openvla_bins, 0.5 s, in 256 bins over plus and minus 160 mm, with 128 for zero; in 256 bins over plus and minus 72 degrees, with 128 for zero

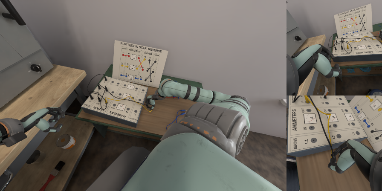R 33 82 607, -20 92 35, -49 -40 77, 1, tips 14 28 90, 15 47 92, 6 37 53. L -304 100 365, 35 48 80, 24 78 -57, 11, tips 14 -22 90, 14 -57 92, 6 -36 62. Base. Head -46 46. Camera 607, 11 -61 -79

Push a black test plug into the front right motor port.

92 60 95 132 106 133 0 128 128 128 128 128 128 128 128 128 128 128 128 128 128 128 36 128 128 128 128 128 128 128 128 128 128 128 128 128 128
